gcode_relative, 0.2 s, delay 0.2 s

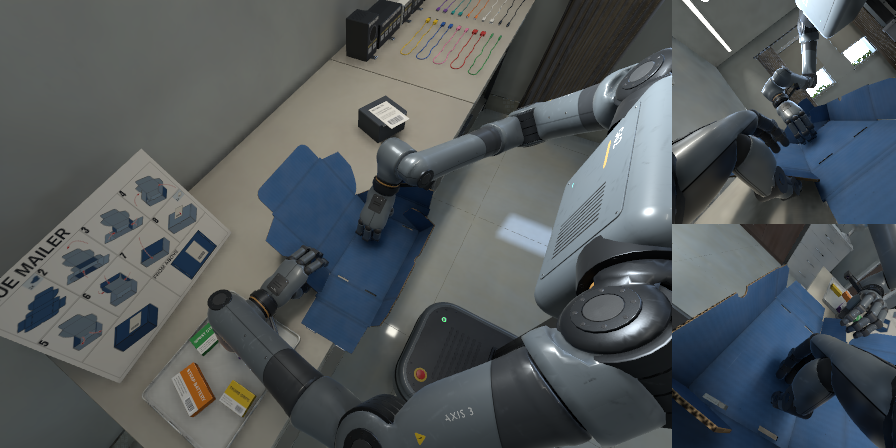R 439 -26 822, 5 -19 -98, 2 98 -19, 19, tips 17 28 123, 25 62 124, 6 66 125, -14 66 121. L 506 177 854, -10 -67 -73, 10 73 -68, 49, tips 17 -14 124, 26 -79 125, 6 -79 125, -16 -80 121. Base. Camera 271 418 1565, 31 -45 -84, -85 -52 -4

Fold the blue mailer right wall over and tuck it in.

T1 G91 G1 X0.0 Y0.0 Z0.0 A0.0 B0.0 C0.0 S35.7
T1 M100 (index) 0.0 1.5 -0.2
T2 G91 G1 X-6.7 Y-5.0 Z4.1 A6.1 B1.8 C0.1 S36.0
T2 M100 (thumb) 0.0 -1.9 0.0
T2 M100 (index) -0.3 2.9 0.0
T2 M100 (middle) 0.0 3.0 0.0
T2 M100 (ring) 0.3 2.9 0.0
